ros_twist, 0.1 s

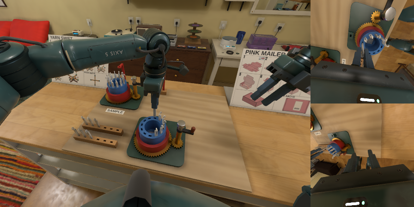R 385 -367 245, 5 38 -92, -24 -89 -38, 34. L 457 -42 187, -4 1 -100, -95 30 4, 9. Base. Head -6 43. Camera 112 -8 510, 73 -7 -68, -10 -100 0

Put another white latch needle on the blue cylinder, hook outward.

right_twist: {linear: {x: 0.000, y: 0.000, z: 0.000}, angular: {x: 0.00, y: 0.00, z: 0.00}}
right_gripper: {position: 0.034}
left_twist: {linear: {x: 0.001, y: -0.002, z: -0.039}, angular: {x: 0.00, y: 0.00, z: 0.00}}
left_gripper: {position: 0.000}
cmd_vel: {linear: {x: 0.000, y: 0.000}, angular: {z: 0.00}}
head: {pan: 0.00, tilt: 0.00}
